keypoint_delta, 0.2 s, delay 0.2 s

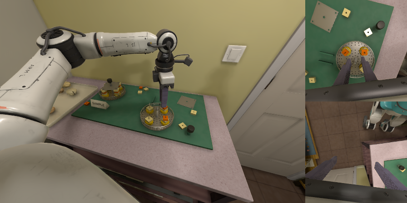R 428 169 39, 0 100 0, -85 0 52, 128. L 50 313 382, 3 100 3, 11 3 -99, 33. Base. Head 32 39. Camera 431, 0 63 78, 100 0 0

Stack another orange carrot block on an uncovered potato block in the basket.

R500500500 L464515561526501524497496516 B500500500
